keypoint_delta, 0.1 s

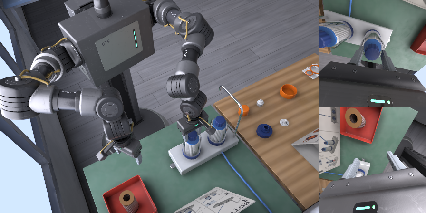R -176 816 393, 0 100 0, -86 0 51, 80. L 64 858 495, 0 100 0, -87 0 -49, 50. Camera 1056, -6 80 60, 100 8 0

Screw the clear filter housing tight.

R500500500 L501501500516500480482500521
